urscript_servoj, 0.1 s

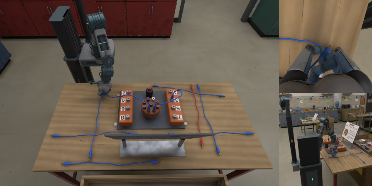R joints 72 -4 20 137 15 34 -131, 122 -383 40, -28 11 -95, 55 83 -7, 9, tips 0 -16 159, -15 0 130, 0 12 154, 23 0 97. Torso joints 570. Base. Camera 390 -1143 990, 1 62 -78, 100 -1 0
servoj([1.2544, -0.0722, 0.3428, 2.3998, 0.2651, 0.5939, -2.2909])
rq_move(240)
set_thumb([0.000, -0.016, 0.159])
set_index([-0.015, 0.000, 0.130])
set_middle([0.000, 0.012, 0.154])
set_ring([0.023, 0.000, 0.097])
set_torso([0.570])
set_base([0.000, 0.000, 0.0000])

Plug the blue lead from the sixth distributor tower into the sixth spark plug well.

servoj([1.3568, -0.0295, 0.2399, 2.3774, 0.0690, 0.6144, -2.3790])
rq_move(255)
set_thumb([0.000, -0.001, 0.152])
set_index([-0.017, 0.000, 0.127])
set_middle([0.000, -0.005, 0.143])
set_ring([0.023, 0.000, 0.099])
set_base([0.000, 0.000, -0.0002])
